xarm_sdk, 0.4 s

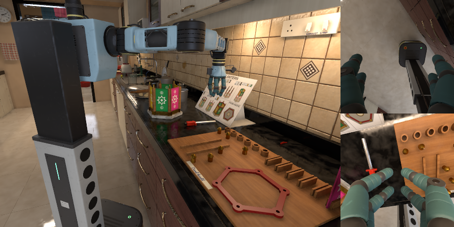R 302 -571 216, 0 0 -100, -88 -48 -1, 12, tips 19 -14 131, 19 14 131, -19 14 131, -19 -14 131. L 378 250 360, 0 0 -100, 0 -100 0, 112, tips 19 66 131, 19 -66 131, -19 -66 131, -19 66 131. Base. Camera -621 -652 415, 89 31 -32, 33 -94 1
right.set_servo_cartesian([301.6, -571.1, 216.5, -179.7, 0.1, -61.1])
right.set_gripper_position(92)
right.move_thumb(18.7, -14.3, 130.9)
right.move_index(18.6, 14.0, 130.7)
right.move_middle(-18.6, 14.2, 131.3)
right.move_ring(-18.6, -13.8, 130.6)
left.set_servo_cartesian([378.1, 249.7, 359.5, 179.9, 0.1, 0.1])
left.set_gripper_position(850)
left.move_thumb(18.6, 66.1, 131.0)
left.move_index(18.6, -66.1, 131.0)
left.move_middle(-18.6, -66.1, 131.0)
left.move_ring(-18.6, 66.1, 131.0)
base.move(0.0, 0.0, 0.0)

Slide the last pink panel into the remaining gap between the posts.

right.set_servo_cartesian([211.3, -682.2, 202.1, -180.2, 0.0, -55.5])
right.set_gripper_position(94)
right.move_thumb(18.7, -14.7, 130.9)
right.move_index(18.6, 14.7, 130.7)
right.move_middle(-18.6, 14.7, 131.3)
right.move_ring(-18.6, -13.6, 130.5)
left.set_servo_cartesian([378.1, 249.9, 359.5, 179.9, 0.0, 0.0])
